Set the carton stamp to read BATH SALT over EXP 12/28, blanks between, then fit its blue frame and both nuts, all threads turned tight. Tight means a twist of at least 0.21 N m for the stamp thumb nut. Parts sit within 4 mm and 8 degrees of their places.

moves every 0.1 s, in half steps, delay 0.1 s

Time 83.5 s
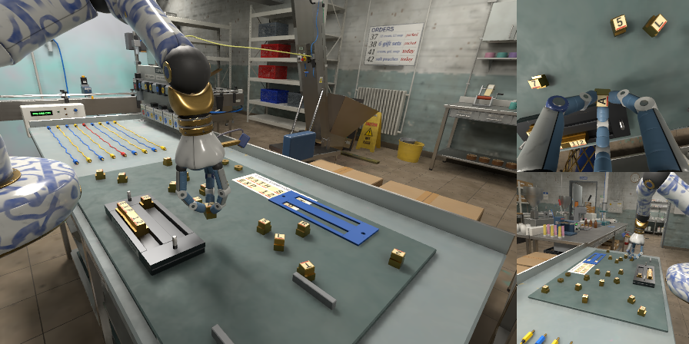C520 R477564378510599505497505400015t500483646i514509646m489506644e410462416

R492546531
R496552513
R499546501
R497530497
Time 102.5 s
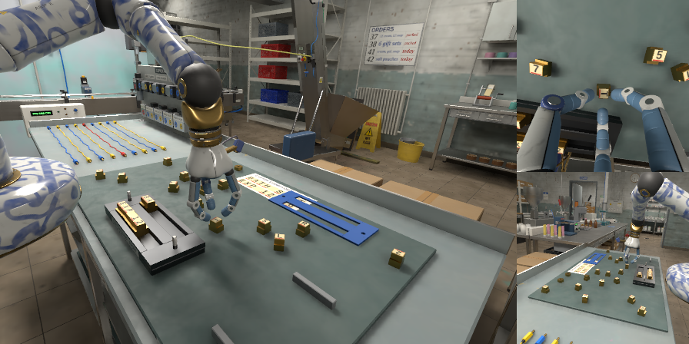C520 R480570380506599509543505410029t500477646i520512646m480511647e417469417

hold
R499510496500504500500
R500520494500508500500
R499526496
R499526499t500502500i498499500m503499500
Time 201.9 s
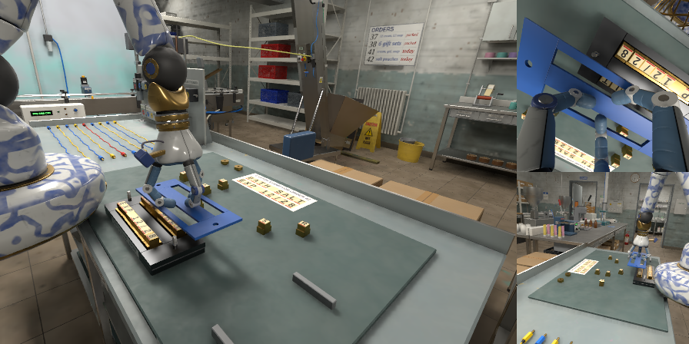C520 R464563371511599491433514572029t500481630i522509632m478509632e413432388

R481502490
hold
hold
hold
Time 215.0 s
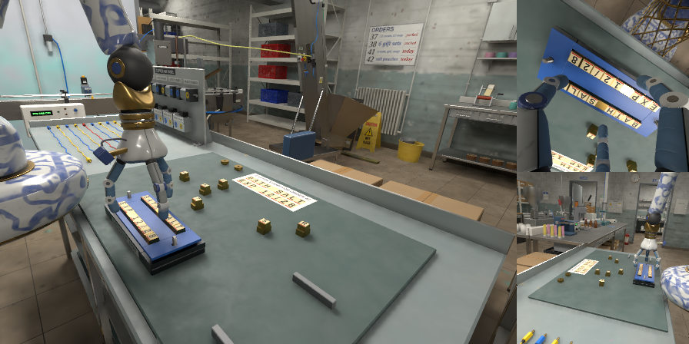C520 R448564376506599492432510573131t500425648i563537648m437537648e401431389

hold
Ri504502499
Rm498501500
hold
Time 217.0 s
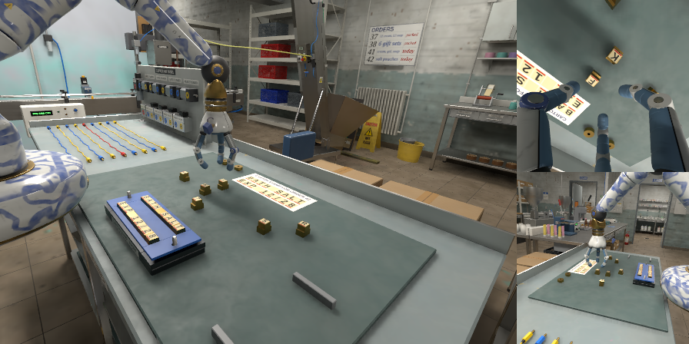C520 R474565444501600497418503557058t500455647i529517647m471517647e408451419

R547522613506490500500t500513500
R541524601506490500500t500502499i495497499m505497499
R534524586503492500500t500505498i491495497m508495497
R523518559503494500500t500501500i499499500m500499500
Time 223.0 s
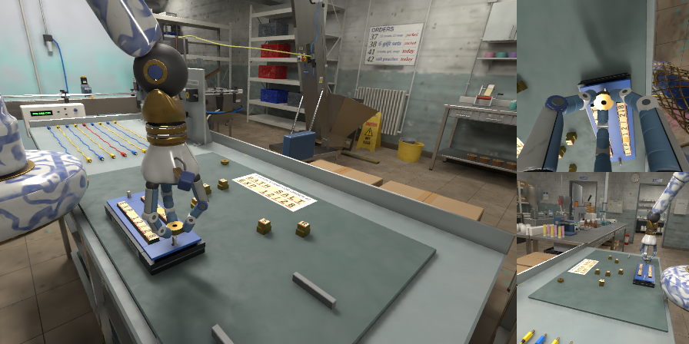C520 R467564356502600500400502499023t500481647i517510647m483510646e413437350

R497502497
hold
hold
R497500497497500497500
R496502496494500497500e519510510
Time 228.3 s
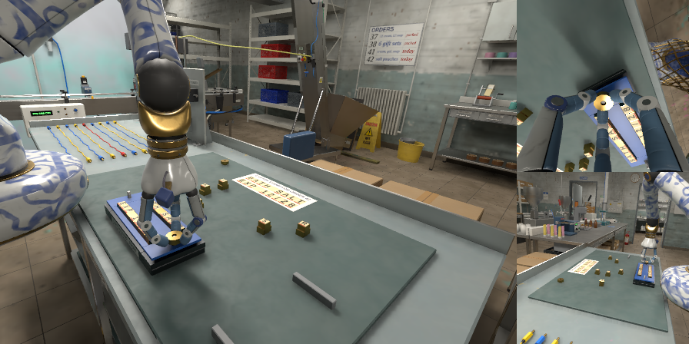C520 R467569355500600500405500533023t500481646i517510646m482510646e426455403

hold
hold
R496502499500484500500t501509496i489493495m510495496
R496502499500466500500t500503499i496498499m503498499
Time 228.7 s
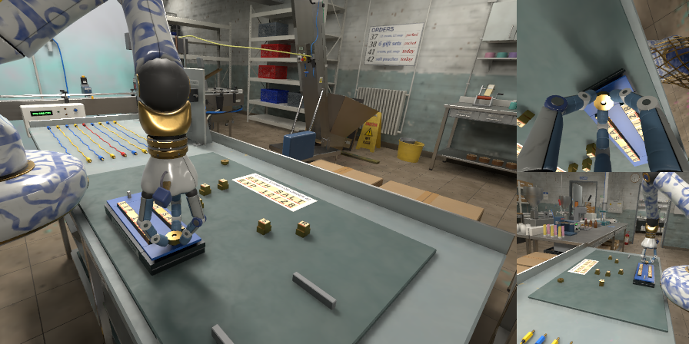C520 R467569355500600500404500529023t500481646i517510646m482509646e426454403

R496500499500434500500t500499500i501500500m500501500
R497498497500404500500t500499500m499502500
R497500497500388500500t500499500i502500500
R499500499500382500500t500498500i502501500m499502500e500490480
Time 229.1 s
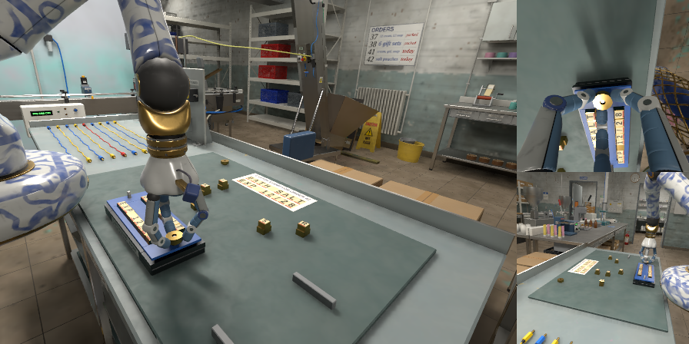C520 R467569355500600500405500470027t500479647i518511647m480510646e425449397

R499500499500382500500t500497500i503501500m498502500
R499500499500382500500t500497499m499501500
R497502497500382500500i502501500m499501500
R497502497500380500500t500499500
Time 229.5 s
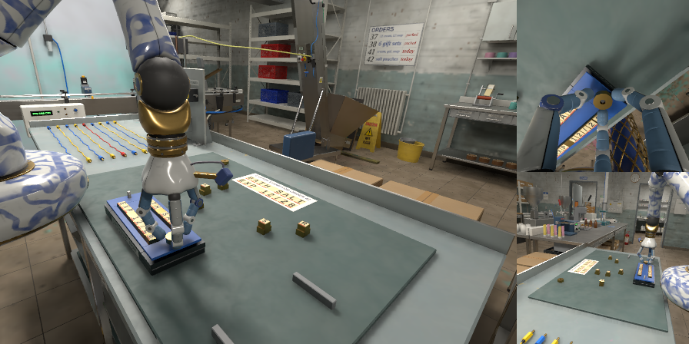C520 R467569355500600500460500408033t500475646i521512647m479512646e423445389

R499502499500380500500m499501500
R499502499500380500500
R497502497501382501500i501500500
R497502497501382501500
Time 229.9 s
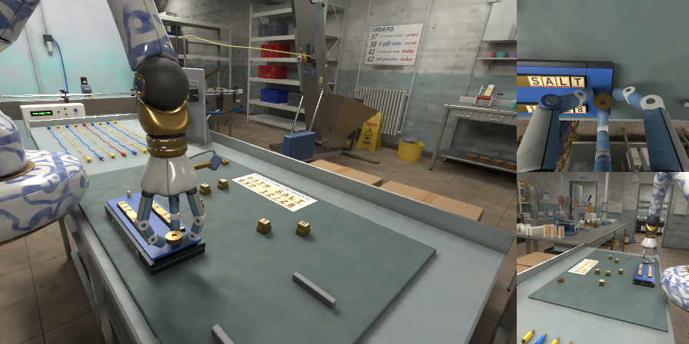C520 R467569356500600500534500406034t500475647i521513647m478513646e422442382

R497502497500382500500
R499500499500380500500
R499502499500382500500
R499502499500382500500
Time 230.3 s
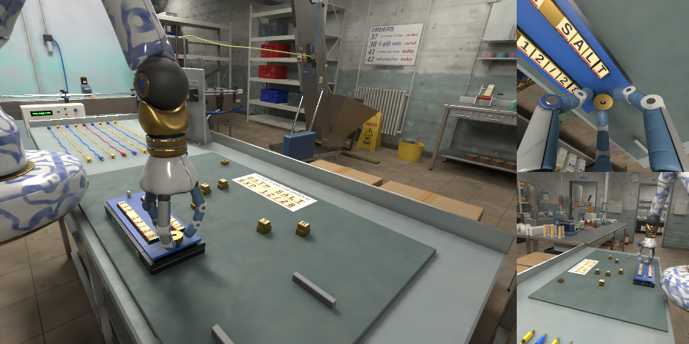C520 R467569356500600500597500474035t500475647i522513647m478513646e420439372

R497502497500382500500
R497502497501382501500
R499502499501382501500
R499502499500382500500
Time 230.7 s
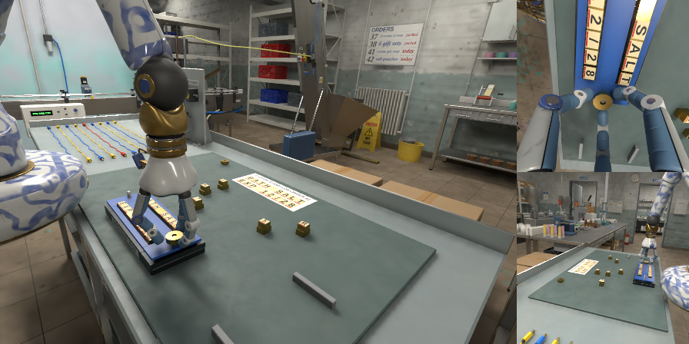C520 R467569356500600500583500555035t500475647i522513647m478513646e419438365

R497500497500380500500
R497500497500380500500e514510486
R499502499500382500500
R499504499500382500500
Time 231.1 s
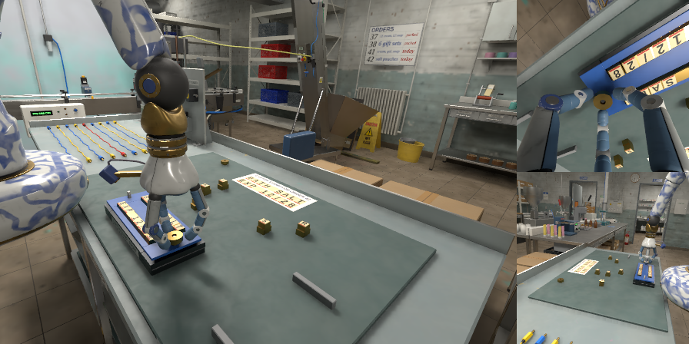C520 R467569356500600500512500599035t500475647i522513647m478513646e418438359

R497502497500382500500
R497500497500382500500
R497502497500382500500
R499504499500382500500t500503500i497498500m502499500
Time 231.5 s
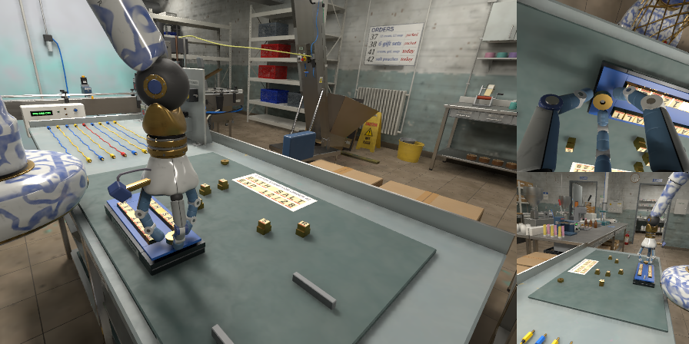C520 R467569356500600500433500574035t500475647i522513647m478513646e417439351

R497506497500384500500t500505500i495497500m507496500
R496506499500392500500t500505500i495497500m506497500
R497504497501420501500t500505500i495497500
R499502499501452501500t500501499i498499499m501499499e515520479
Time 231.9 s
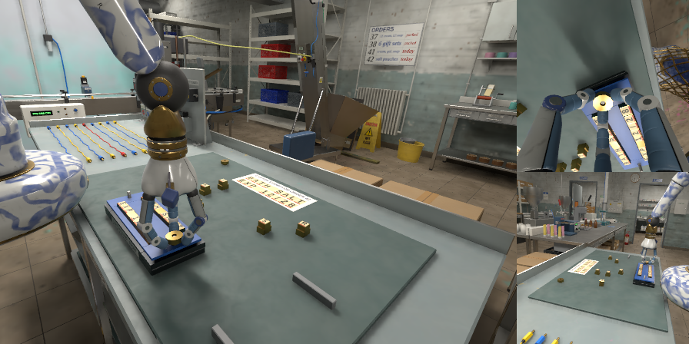C520 R467570356500600500400500510026t500479647i518511647m482510647e416440345

R499502499501490499500t500505498i493496497m507497497
R497502497501524499500t500508496i488493493m512495494
R497500497500564500500i490493495
R497500497500596500500m510496496
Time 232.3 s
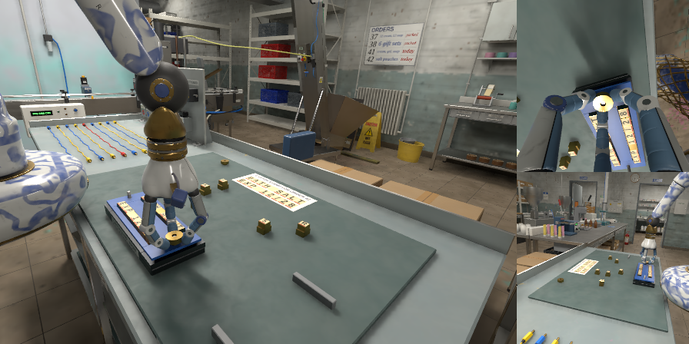C520 R467570356500600500403500522024t500480646i518510647m483509646e416441344

R497500497500614500500i489494495m510496496
R497500497500618500500t500509496i488493494m512495495
R497500497500620500500t500510496i486493493m513494494
R497500497500618500500i486492493
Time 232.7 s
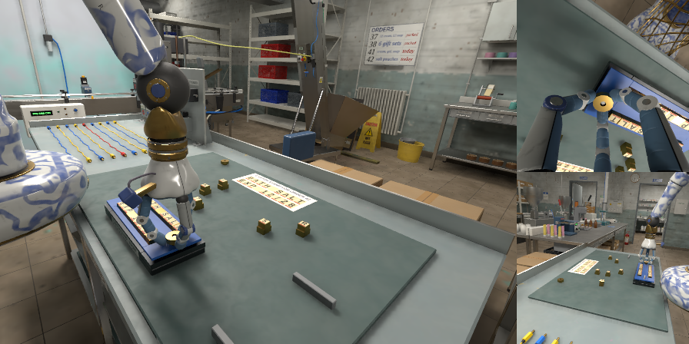C520 R467570356500600500451500587023t500480646i518510647m483509646e417439351

R497500497500618500500
R497500497500620500500
R496500499500618500500m514494494
R496500499500618500500
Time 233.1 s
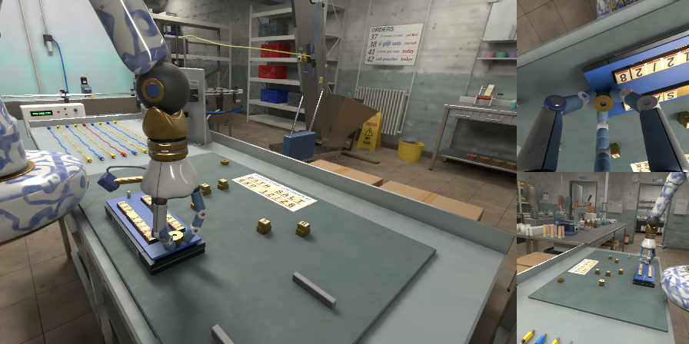C520 R467570355500600500524500597023t500480646i518510647m483509646e418439357

R496500499500618500500
R496500499500618500500
R497500500500618500500
R497500500500620500500
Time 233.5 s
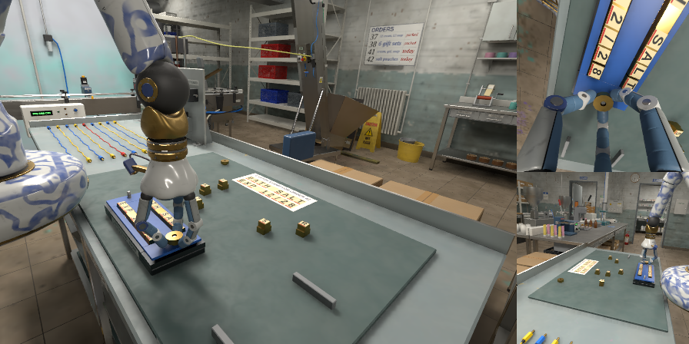C520 R467570355500600500593500537023t500480646i518510647m484509646e420439365

R497500500501620499500
R497500500501620499500
R499500499500620500500
R499500499500618500500
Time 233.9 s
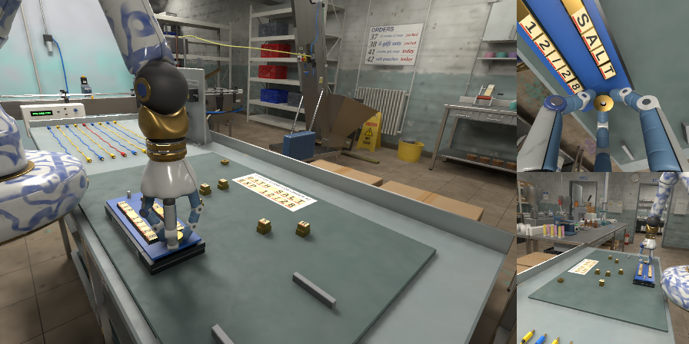C520 R467570355500600500588500453023t500480646i518510647m484509646e421440373

R500500500500618500500
R500500500500618500500
R500500500499620499500
R499500499500618497500
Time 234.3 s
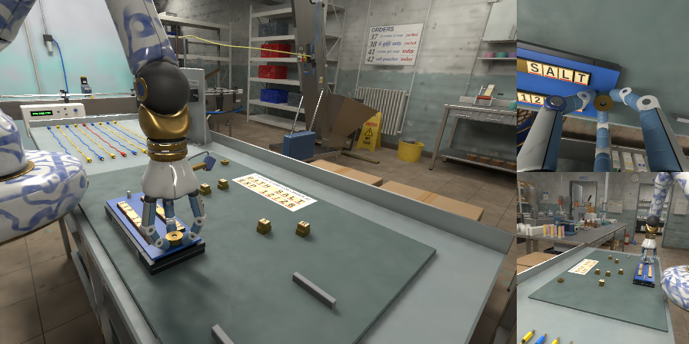C520 R467570356499600500523500403023t500480646i518510647m484509647e423442381

R500500497501618499500
R500500497500618500500
R500500497500620500500
R500500497499618499500
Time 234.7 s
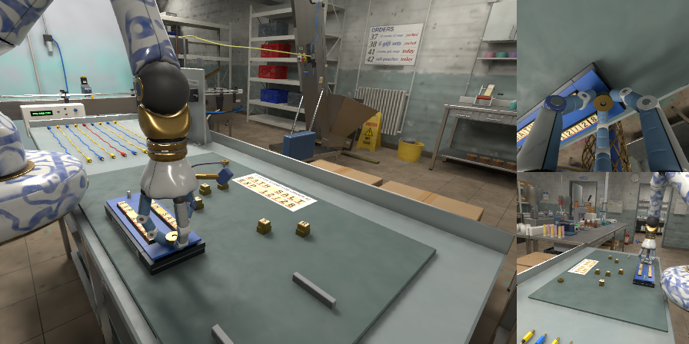C520 R467570356500600500442500419023t500480646i518510647m484510647e424446389

R500498497499620499500
R499498496500618500500
R499500496501616499500
R499500496500608500500i485492492m514493493e513544558
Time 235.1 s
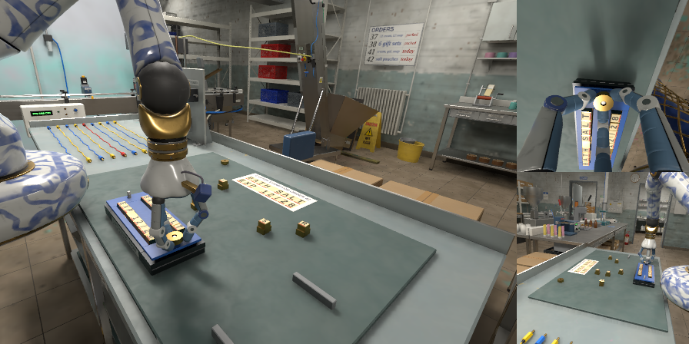C520 R467570356500600501400500490023t500481646i518510647m484510647e426450397

R499498496500582500500
R499498496500552500500
R496498496499524499500
R497500497499508499500
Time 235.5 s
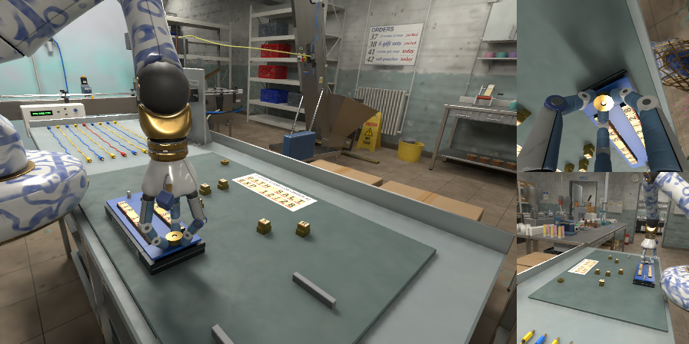C520 R467570356500600500405500533023t500481646i518510647m484510647e426454402

hold
Rt500508496i486494493m511495494
R496498496500496500500t500504498i491496496m507497496
R496498496500484500500t500502499i497499499m503499499
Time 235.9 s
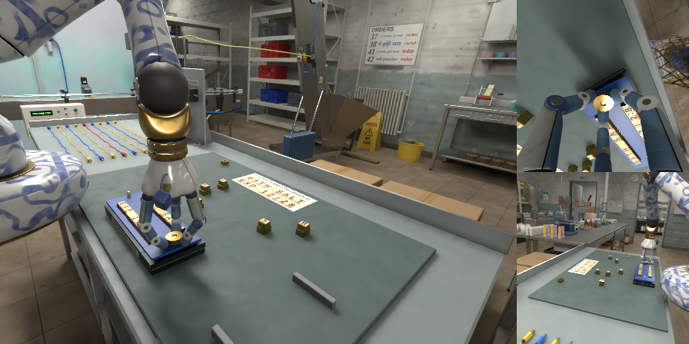C520 R467570356500600500405500532024t500480646i518510647m483510646e426454402

R497496497500466500500t500499500i501500500m500500501
R497494497500436500500i502500500m500501500
R497496497499406501500t500498500i502500500m500501499
R497498497499388501500t500498500i502500500m500502499
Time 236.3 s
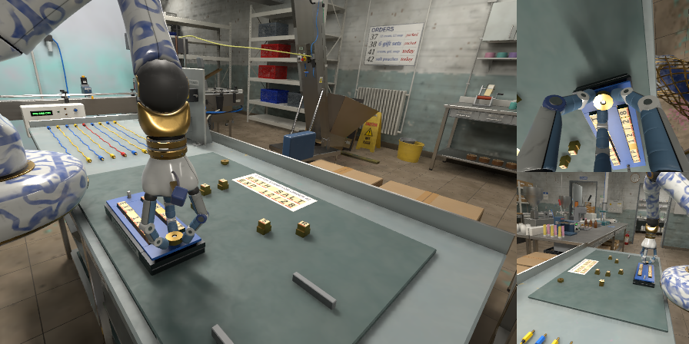C520 R467569356500600500401500490028t500478646i520511647m481511647e425450398

R499500499500382500500t500496500i503502500m497502500
R497502497501382501500m498502500
R497502497500382500500t500499500m497502500
R499502499500380500500m498501500
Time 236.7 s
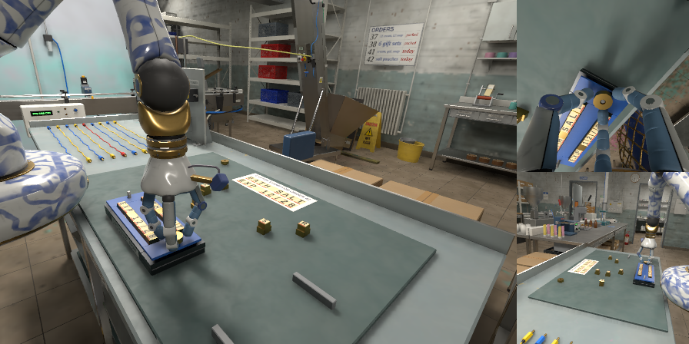C520 R467569356500600500442500419034t500475647i522513647m479513647e423445389

R499500499500380500500t500499500
R497500497501382501500t500499500i500500499
R497502497500382500500
R497502497500382500500
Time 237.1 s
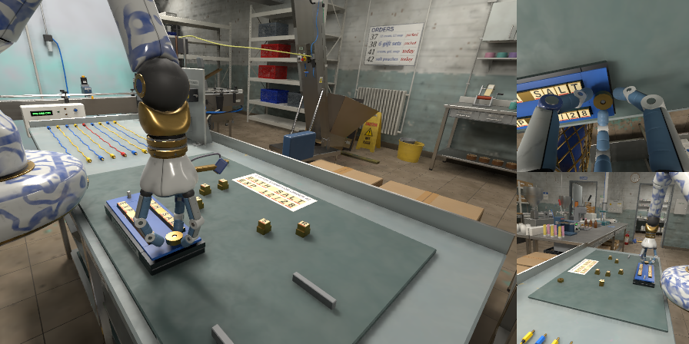C520 R467569356500600500523500403035t500474647i522513647m478513647e422441381

R499502499500380500500
R500502497501380501500
R497502497501382501500
R497502497500382500500
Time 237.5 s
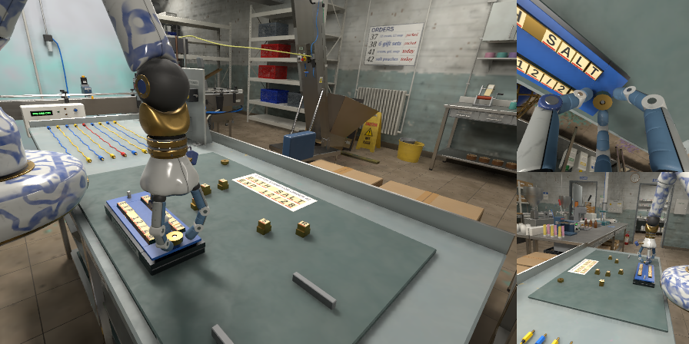C520 R467569356500600500589500454035t500474647i522513646m478513647e420439372

R497502497500382500500
R499502499500382500500
R499502499500382500500
R497500497500382500500e511508486
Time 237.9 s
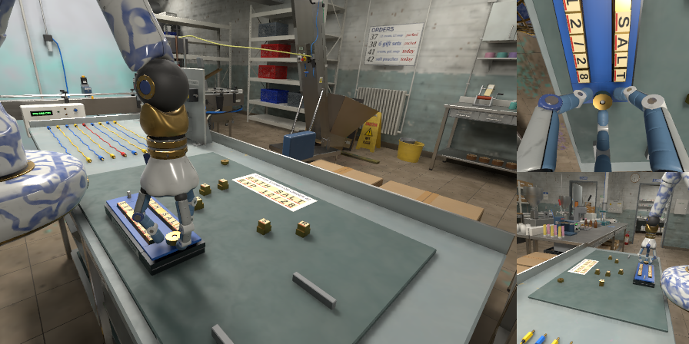C520 R467569356500600500593500537035t500474647i522513646m478513647e419438365

R497500497500382500500
R499502499500382500500
R499502499500380500500
R497502497499380501500
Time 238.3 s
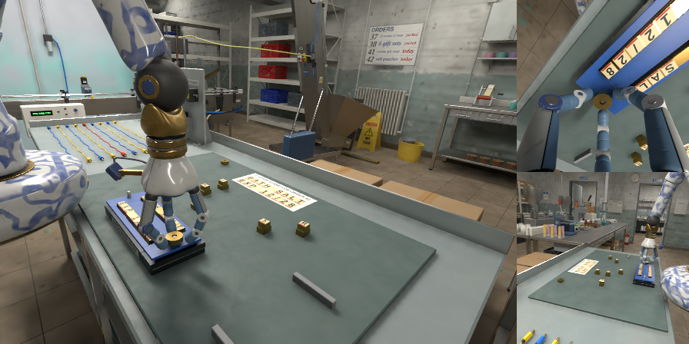C520 R467569356501600500543500590035t500474647i522513646m478513647e418438361

R497502497499382501500
R499502499501382501500
R499502499501382501500
R497502497500382500500
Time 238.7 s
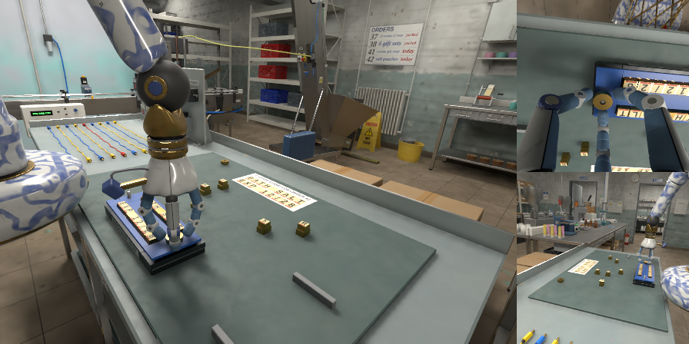C520 R467569356500600500450500587035t500474647i522513646m478513647e417439352

R496504499500382500500t500503500i498499500m503498500
R496506499500384500500t500508500i493496500m505497500
R497506497500392500500t500505500i491495500
R499504499503418500500t500500499i496498500m505497500
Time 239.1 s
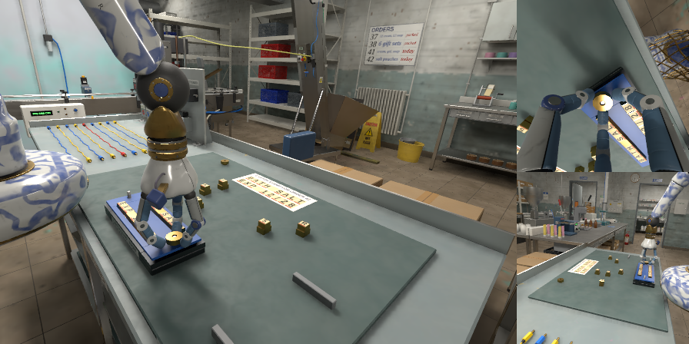C520 R467570355500600499403500522026t500479647i518511647m481511647e416441345

R499502499503452500500t500502499i499499499m502499499
R499500499500490500500t500507498i495495497m507496497e517514494
R499500499500524500500t500510497i489492494m511493494
R497500497500566500500t500508497i490493495m510494495
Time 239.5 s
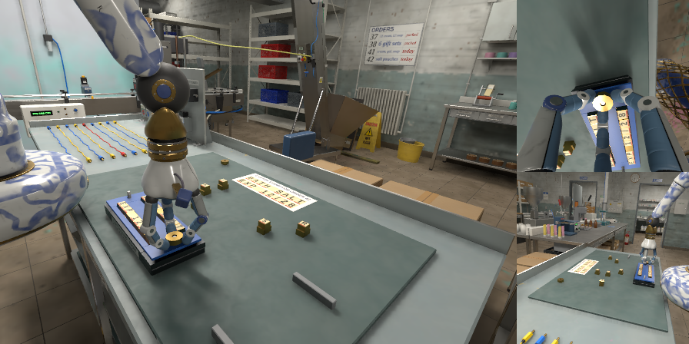C520 R467570356500600500400500509024t500480646i517511647m483510647e416441342

R497500497501596499500t500508497
R499500499500612500500i489494495m510493495
R497500497500618500500t500510496i488493494m511493494
R497500497500618500500t500511495i487492493m512492493
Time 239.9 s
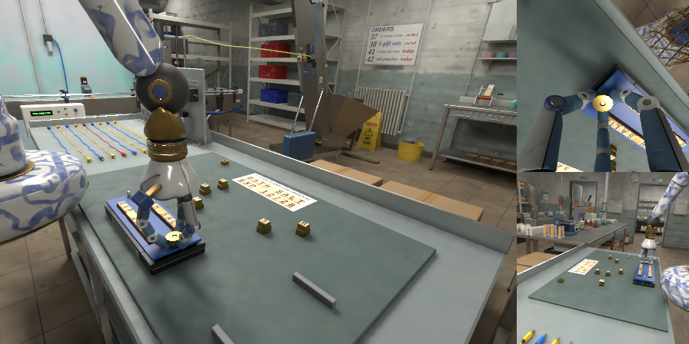C520 R467570356500600500434500575023t500480646i517511646m484510646e417440348

R497500497500618500500
R497500497500618500500
R497500497500620500500
R497500497500618500500
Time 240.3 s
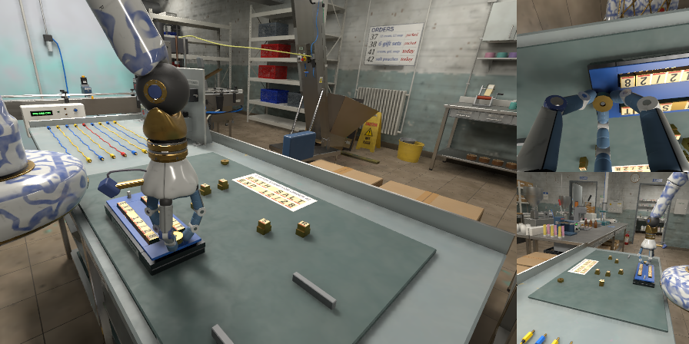C520 R467570356500600500513500599023t500480646i516511646m483510646e418439355

R497500497500620500500
R497500497500618500500
R497500497500618500500
R496500499501618499500
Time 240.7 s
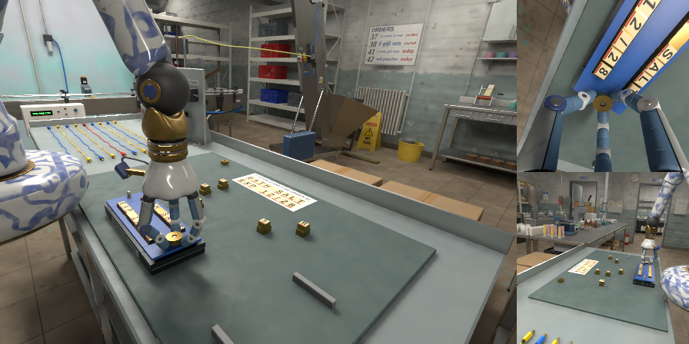C520 R467570355500600500583500555023t500481646i516511646m484510646e420439362

R497498500501620499500
R499498499500618500500
R499500499500618500500
R499500499500618500500
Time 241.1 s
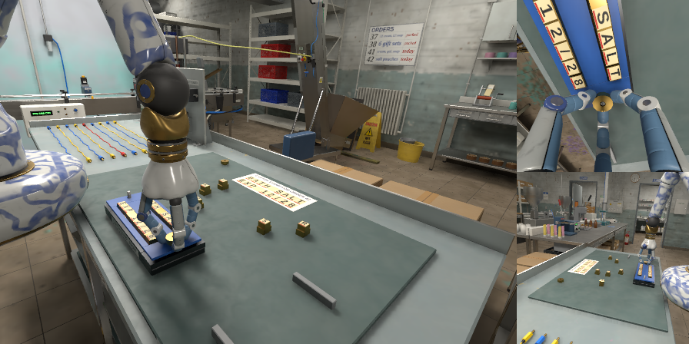C520 R467570355500600500596500473023t500480646i516511646m483510646e421440370

R499498499500618500500
R499498499499618499500
R499500499499618499500
R499500499500620497500
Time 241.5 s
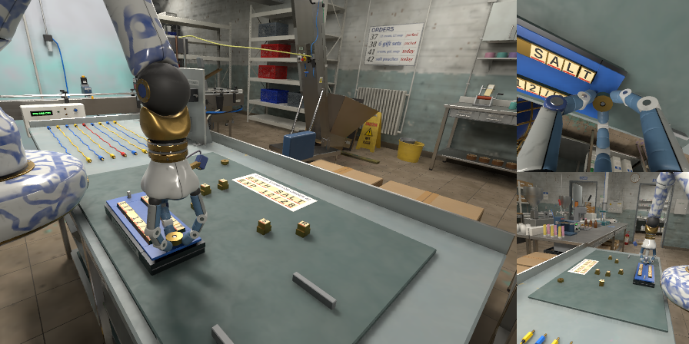C520 R467571355500600500543500410023t500480646i516511646m483510646e422441377

R499498499501620499500
R499498499500618500500
R499500499500618500500
R499500499499618499500
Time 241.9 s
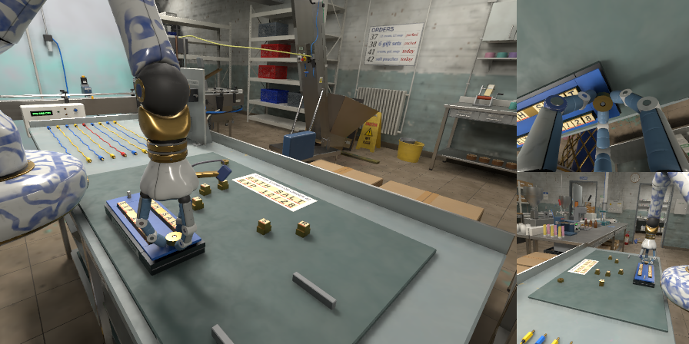C520 R467571356500600500460500408023t500481646i516511646m483510646e424444385

R499498499499620499500
R499498499500620500500
R500500497500618500500
R499498496500616500500
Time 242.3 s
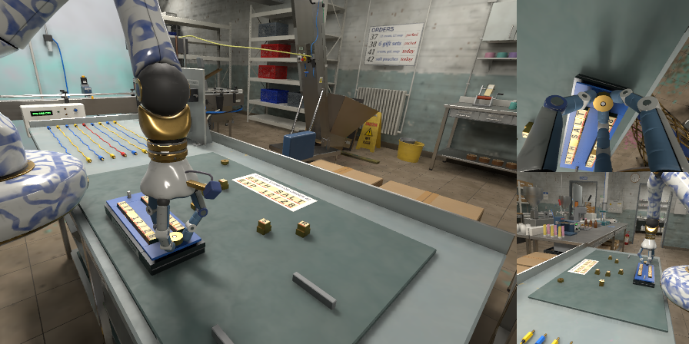C520 R467571356500600500405500470023t500481646i516512646m483511646e425449394

R497498497500608500500
R497498497500582500500
R497498497499552499500e509536545
R497498497499526499500t500511495i487492493m511491494
